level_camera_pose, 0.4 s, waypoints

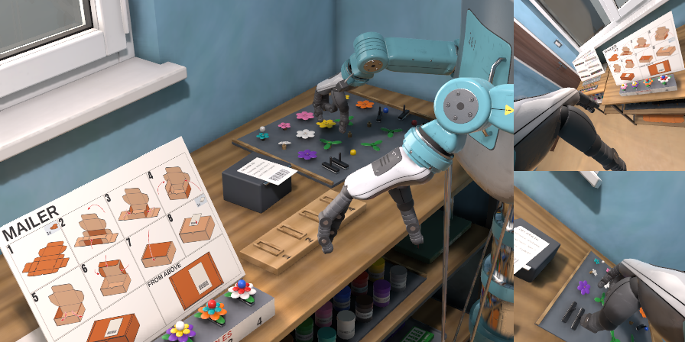R 139 833 1712, 0 100 0, -62 0 78, 38, tips 15 10 124, 15 83 125, 6 44 74. L 128 610 901, -1 100 0, 100 1 2, 96, tips 15 12 123, 21 -106 124, 4 -106 125. Base. Camera 971, -2 49 87, 100 4 0
R535708678500600500438500578038t500500500i500500500m500500500 L532653475499600500600501502096t500500500i500500500m500500500 B500500500

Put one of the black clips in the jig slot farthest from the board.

R535710679500600500438500578038m500500499 L533653474500600500600500502096
